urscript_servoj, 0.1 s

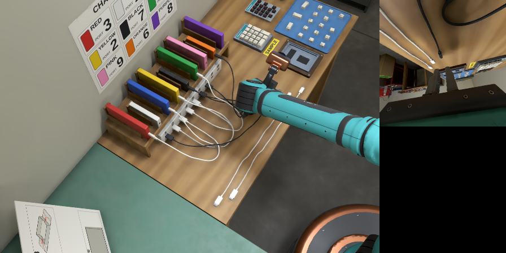R joints 14 1 116 -50 67 107, 588 -288 65, -9 -70 -71, 99 -14 0, 15. Camera 380 472 1199, 30 -39 -87, -86 -51 -6
servoj([0.2360, 0.0124, 2.0303, -0.8676, 1.1734, 1.8612])
rq_move(221)

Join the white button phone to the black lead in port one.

servoj([0.2389, 0.0174, 2.0347, -0.8699, 1.1685, 1.8691])
